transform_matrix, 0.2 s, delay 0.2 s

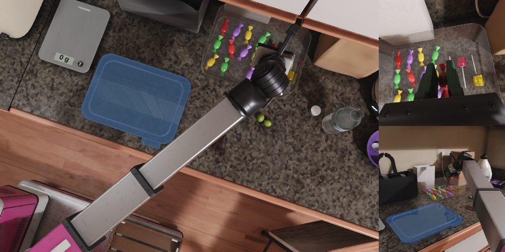R 471 956 129, 0 73 -68, 100 1 2, 18. Camera 366 541 1043, -5 14 -99, 95 32 0
matrix: -0.020 1.000 0.002 0.471 0.684 0.012 0.729 0.956 0.729 0.015 -0.684 0.129; gripper: 0.018

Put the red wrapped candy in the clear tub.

matrix: -0.009 1.000 0.004 0.466 0.695 0.003 0.719 0.992 0.719 0.009 -0.695 0.121; gripper: 0.010
